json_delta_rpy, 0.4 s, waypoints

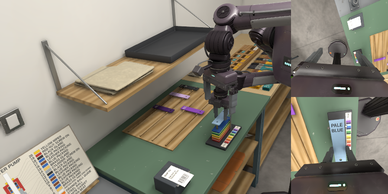R 250 -301 133, 0 0 -100, -42 91 0, 39. L 512 -5 445, 0 0 -100, 0 -100 0, 110. Base. Camera 1031 601 909, -35 -81 -47, -88 45 -13

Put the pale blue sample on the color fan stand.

{"right": {"position": {"x": -0.5, "y": -0.3, "z": -10.9}, "rotation": {"roll": 0.1, "pitch": -0.2, "yaw": 0.5}, "grip": 0.27}, "left": {"position": {"x": 0.1, "y": -0.7, "z": 0.1}, "rotation": {"roll": 0.0, "pitch": -0.1, "yaw": 0.0}}, "base": {"forward": -0.4, "left": -0.3, "turn_left": 0.0}}
